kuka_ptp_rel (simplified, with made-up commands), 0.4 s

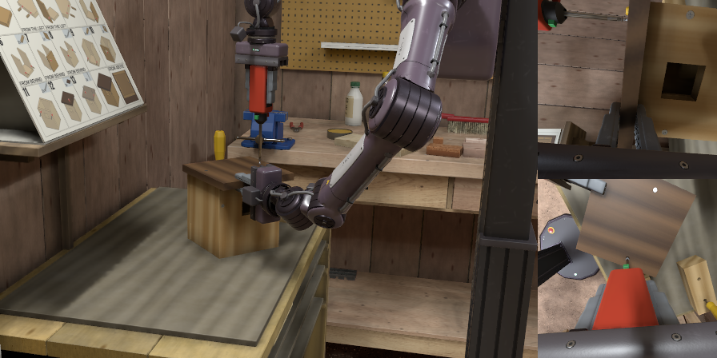R joints 117 12 -116 101 -65 22 -76, 441 -13 349, 0 -1 -100, 96 -28 0, 42. L joints 3 53 -64 94 32 28 -47, 442 130 185, 74 -68 0, 0 0 -100, 15. Torso joints 924. Base. Camera 19 1569 595, 24 -94 -26, -97 -25 2

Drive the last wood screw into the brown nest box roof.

R: PTP_REL {A1 -0.28, A2 -0.09, A3 -0.14, A4 -0.10, A5 0.15, A6 -0.26, A7 -0.01}
R: GRIP(31.8)
L: GRIP(0.0)
